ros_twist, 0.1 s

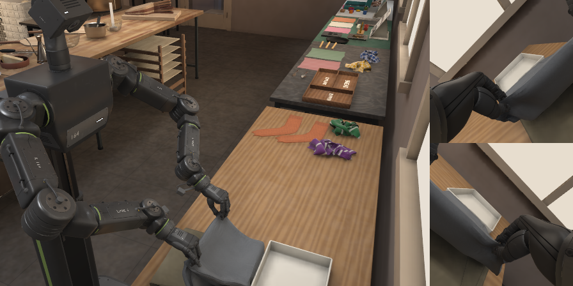R 549 -104 974, 28 2 -96, 96 9 28, 1, tips 14 27 104, 19 41 105, 4 41 107, -11 39 102, -23 72 92. L 549 106 973, 27 -3 -96, -96 8 -27, 3, tips 13 -27 104, 18 -44 106, 7 -42 105, -11 -40 103, -23 -40 92. Base. Camera 920 -833 1836, -34 80 -49, 92 40 1

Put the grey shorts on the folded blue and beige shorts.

right_twist: {linear: {x: -0.061, y: -0.010, z: -0.061}, angular: {x: 0.00, y: 0.00, z: 0.00}}
right_gripper: {position: 0.000}
right_thumb: {thumb_x: 0.000, thumb_y: 0.000, thumb_z: 0.000}
right_index: {index_x: 0.000, index_y: 0.000, index_z: 0.000}
right_middle: {middle_x: 0.000, middle_y: 0.000, middle_z: 0.000}
right_ring: {ring_x: 0.000, ring_y: 0.000, ring_z: 0.000}
right_little: {little_x: 0.000, little_y: 0.000, little_z: 0.000}
left_twist: {linear: {x: -0.060, y: -0.009, z: -0.060}, angular: {x: -0.01, y: -0.09, z: 0.00}}
left_gripper: {position: 0.000}
left_thumb: {thumb_x: 0.000, thumb_y: 0.000, thumb_z: 0.000}
left_index: {index_x: 0.000, index_y: 0.000, index_z: 0.000}
left_middle: {middle_x: 0.000, middle_y: 0.000, middle_z: 0.000}
left_ring: {ring_x: 0.000, ring_y: 0.000, ring_z: 0.000}
left_little: {little_x: 0.000, little_y: 0.000, little_z: 0.000}
cmd_vel: {linear: {x: 0.000, y: 0.000}, angular: {z: 0.00}}
